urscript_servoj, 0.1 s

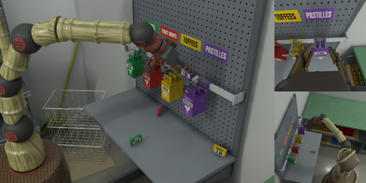R joints 9 2 22 67 37 57 -56, 745 35 415, 59 42 -68, 58 -81 0, 59. Torso joints 16. Base. Camera 604 -994 924, -4 86 -51, 100 3 -4
servoj([0.1514, 0.0345, 0.3904, 1.1728, 0.6516, 0.9971, -0.9777])
rq_move(141)
set_torso([0.016])
set_base([0.000, 0.000, 0.0000])

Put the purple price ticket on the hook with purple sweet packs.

servoj([0.1527, 0.0261, 0.4038, 1.1888, 0.6613, 0.9810, -0.9943])
rq_move(152)
